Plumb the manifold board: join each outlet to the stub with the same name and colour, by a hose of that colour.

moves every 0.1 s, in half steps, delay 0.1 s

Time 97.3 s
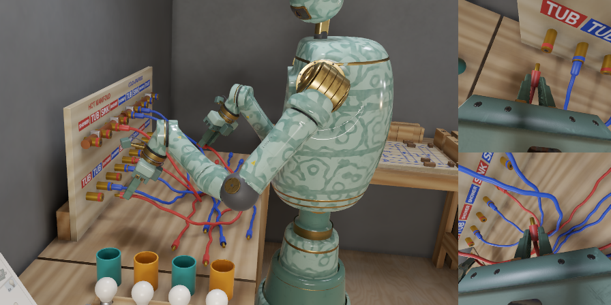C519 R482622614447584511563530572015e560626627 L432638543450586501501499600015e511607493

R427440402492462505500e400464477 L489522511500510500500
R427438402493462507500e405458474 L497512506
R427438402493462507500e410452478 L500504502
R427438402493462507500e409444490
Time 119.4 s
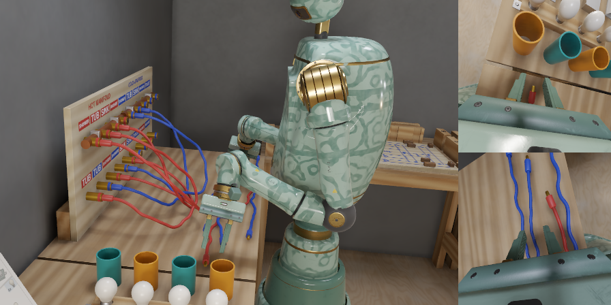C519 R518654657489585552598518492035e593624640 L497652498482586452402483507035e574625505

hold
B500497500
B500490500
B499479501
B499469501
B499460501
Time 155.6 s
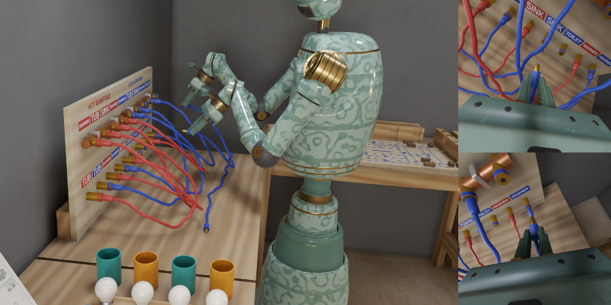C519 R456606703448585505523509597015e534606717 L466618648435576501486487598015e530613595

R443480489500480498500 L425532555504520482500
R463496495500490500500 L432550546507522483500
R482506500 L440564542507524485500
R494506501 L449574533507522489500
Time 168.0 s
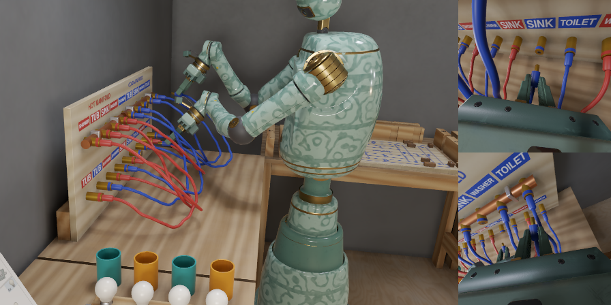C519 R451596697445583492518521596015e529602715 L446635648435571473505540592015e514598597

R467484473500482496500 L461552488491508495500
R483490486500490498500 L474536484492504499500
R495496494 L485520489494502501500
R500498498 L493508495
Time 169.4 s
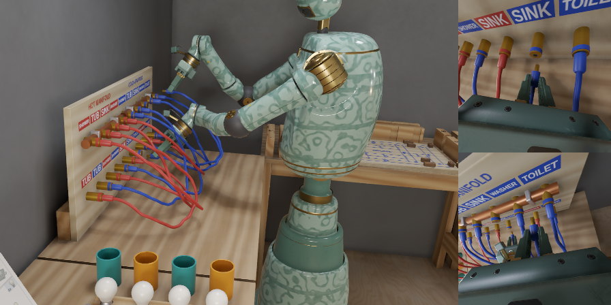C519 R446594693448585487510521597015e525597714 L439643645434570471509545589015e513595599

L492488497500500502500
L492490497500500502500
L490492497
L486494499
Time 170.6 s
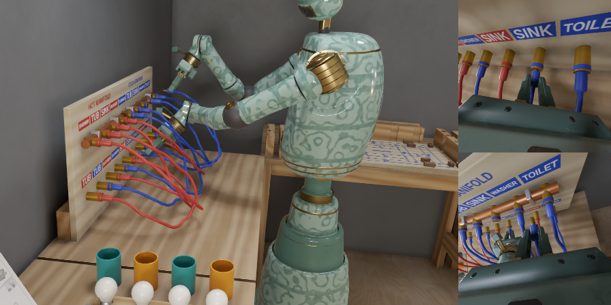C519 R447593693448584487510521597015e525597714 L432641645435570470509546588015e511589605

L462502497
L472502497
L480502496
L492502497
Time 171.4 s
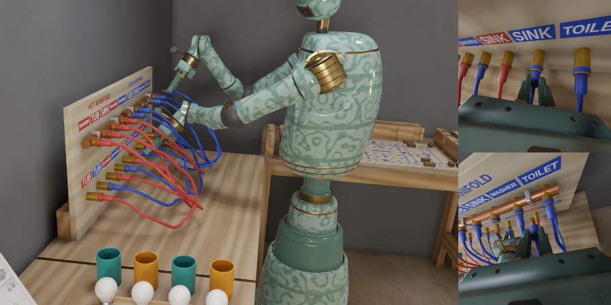C519 R446594693448585487510521597015e525597714 L431641645434569471509546589015e510590604

hold
hold
L504500498500500502517
hold
hold
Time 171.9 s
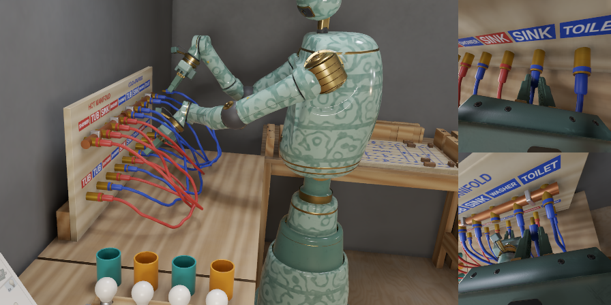C519 R446594693448585487510521597015e525597714 L431642645434569471509546589031e510590603

hold
L504496504
L511488509
L520480518
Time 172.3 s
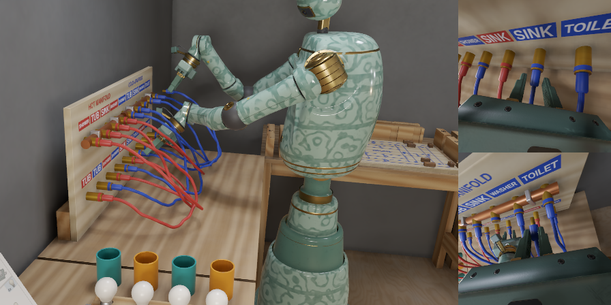C519 R446594693448585487510521597015e525597714 L431641645433569471508546589032e510590603

L525474530
L516468539504506502500
L496462543512514505500
L488448543522520504500
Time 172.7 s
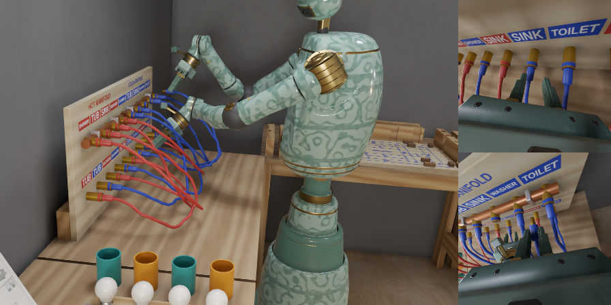C519 R446594694448585487510521597015e525597714 L435635652432569475511544589032e510590603

L496430541528522495500e478482462
L515414533529520485500e478482458
L540408516526516476500e482486461
L554406493520512472500
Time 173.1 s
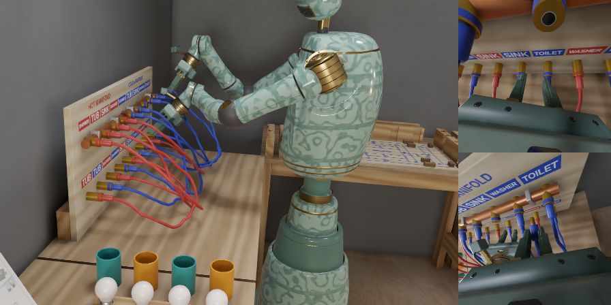C519 R446594693448585487510521597015e525597714 L435623659433574496524527593032e507587597

R502498496 L558406471516508472500
R498500482 L554416449512506477500
R496502456 L548432431511506483500
R492504432 L541448418507504489500e500502430
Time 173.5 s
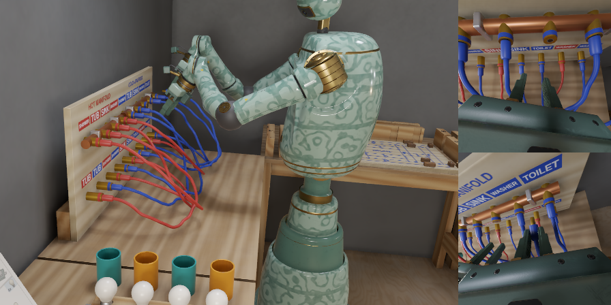C519 R446594692448585487510521597015e525597713 L446603654447584510535510593032e505587589

R490506415 L536460410505500491500
R490508411498500500500 L534466407505496491500
R490512413 L535470404503494492500
R489518425 L534468407501492490500e499460404
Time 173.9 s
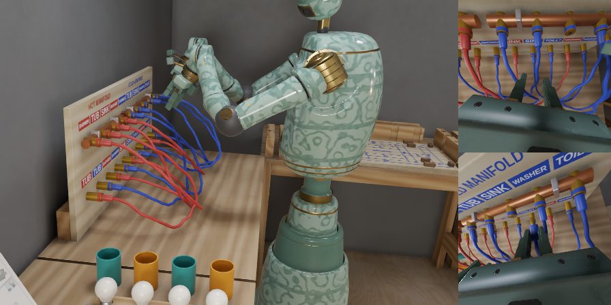C519 R443596674449585487510521597015e522595703 L455593634453587516536502593032e506587569

R491526441 L534468413499488488500e495436402
R494530458 L528474433499486488500
R495526470 L519484462497490492500
R496516482 L509494485
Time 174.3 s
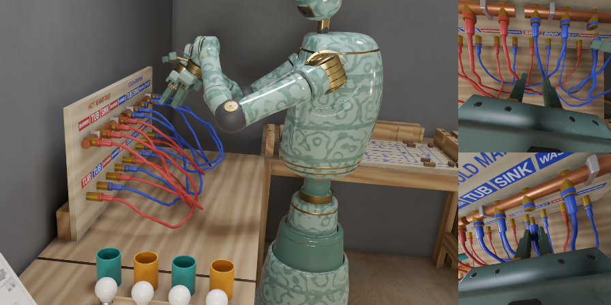C519 R441600663448585487510521597015e522595699 L460588619457589513530500596032e506578555

R499508492 L504498496500498496500
hold
hold
hold
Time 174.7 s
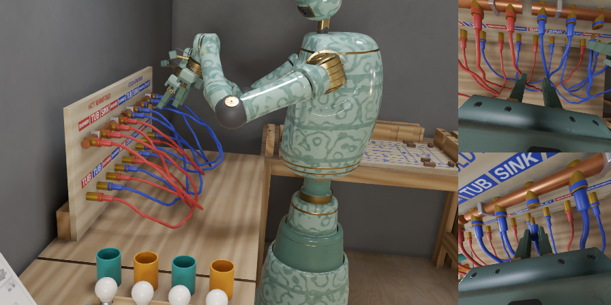C519 R441603660448585487510521597015e522595698 L461587617459591512527500596032e506575553

L500500500
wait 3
R500496502
R499496506
R497494508
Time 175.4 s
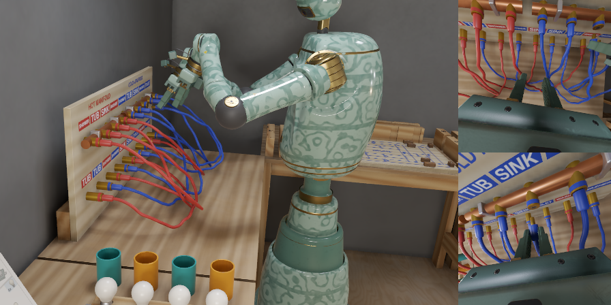C519 R441603661448585487510521597015e522595698 L461587617459591512527500596032e506575553

R495494511
R493494511
R493494509
R489498507
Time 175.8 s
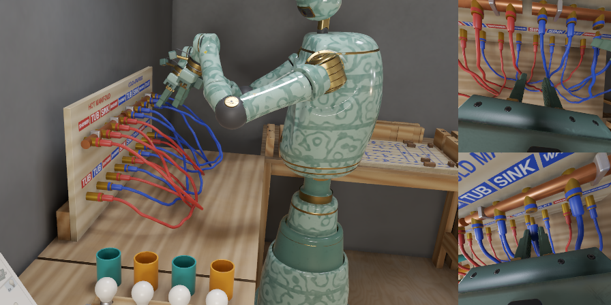C519 R439602663448585487510521597015e521594699 L461587617459591512527500596032e506575553

R484500503
R484502501
R484502501
R484500501
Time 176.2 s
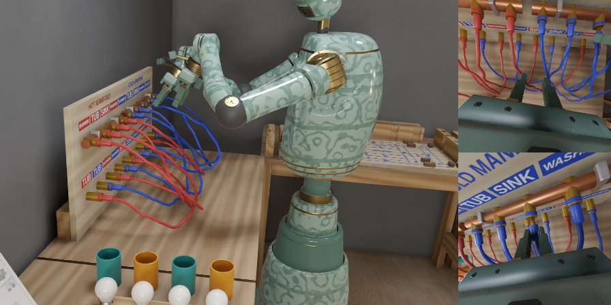C519 R436602663449585487510521597015e520592700 L461587617459591512527500596032e506575553

R480498504
R476500504
R474500506500502502500
R472500507
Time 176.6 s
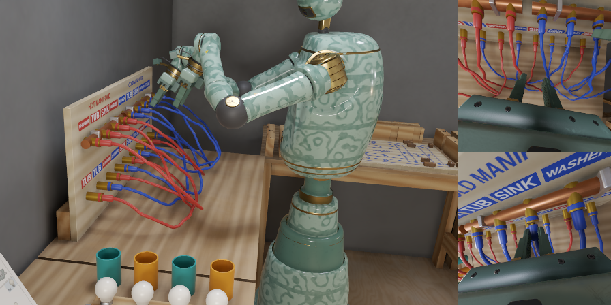C519 R434602664450586486510521597015e518589699 L462586617459590512527500596032e506575553

R468500507
R474500506
R484500505
R496500502
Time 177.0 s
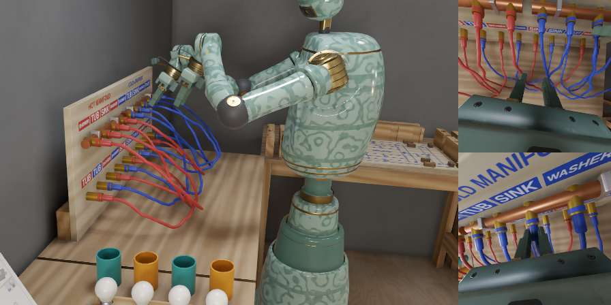C519 R433602664451586486510521597015e517588699 L462586617459590512527500596032e506576553

R506500501
R508500499
hold
hold
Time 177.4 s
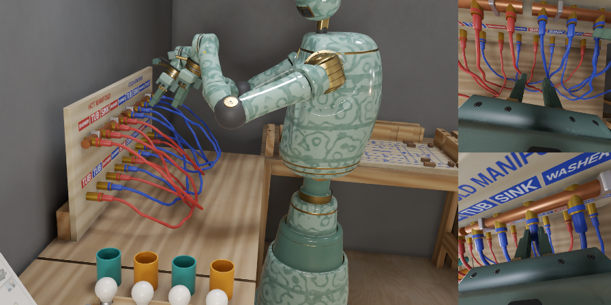C519 R433602664448585487510521597015e518590700 L461587617459591512527500596032e505575553

hold
hold
R504498502500500500517
R502496502
R506488503
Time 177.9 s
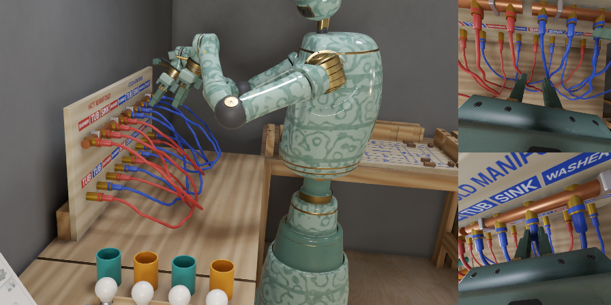C519 R433602664448584487510521597032e519590700 L461587617459591512527500596032e506575553

R514476503
R531458509504498498500
R550444516508496497500
R571440526516492495500
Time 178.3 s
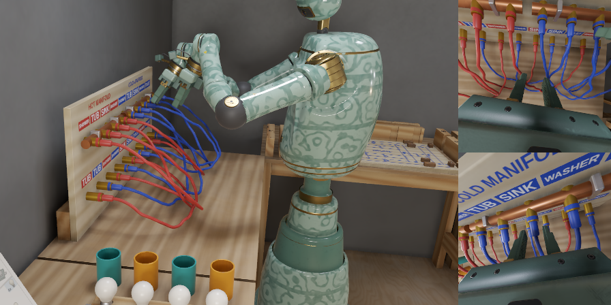C519 R436597665449585487509520597032e519590699 L461587617459591512527500596032e506576553

R583444535522488494500e506508481
R571450532520486496500e497496514
R554460523516488497500e480466584
R548470520516490495500e471438625
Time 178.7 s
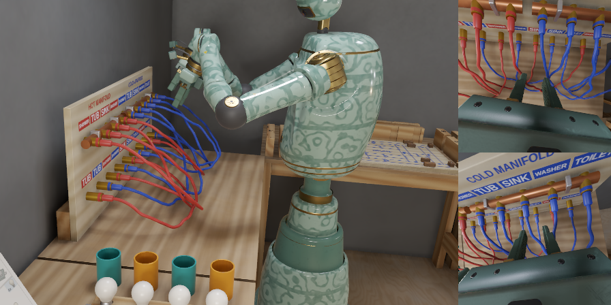C519 R451585670451587493502509600032e520591698 L461587617459591512527500596032e506576553

R542482520513494493500e478436610
R529490513507496493500e488450569
R516494505504496496500
hold
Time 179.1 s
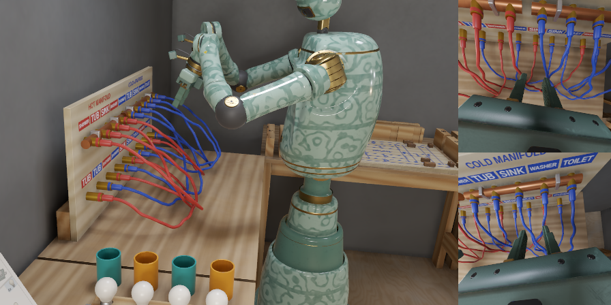C519 R458581674454589499498500600032e515580718 L461587617459591512527500596032e506576553

hold
hold
hold
hold
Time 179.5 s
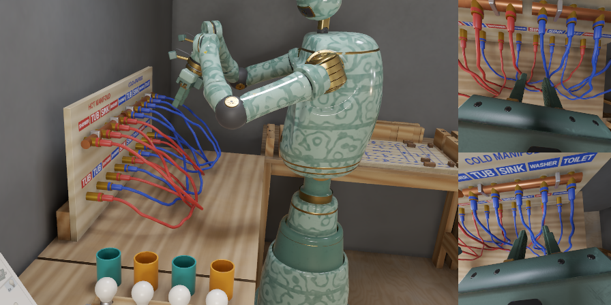C519 R459580674454589499496500600032e515579720 L461587617459591512527500596032e506576553

hold
hold
hold
hold
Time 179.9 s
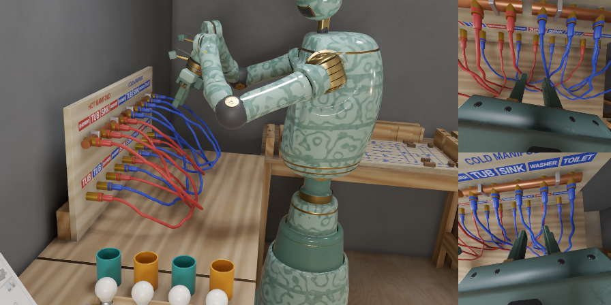C519 R459580674455589499496500600032e515579720 L461587617459591512527500596032e506576553

hold
hold
hold
hold
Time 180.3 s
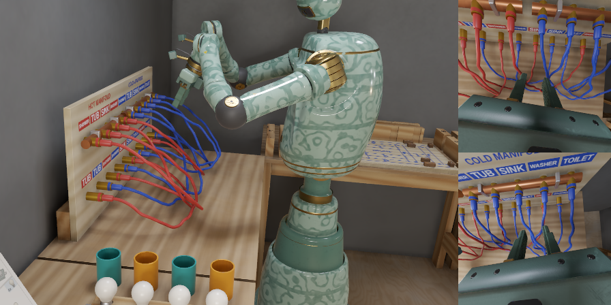C519 R459580674455589499496500600032e515579720 L461587617459591512527500596032e506575553

done
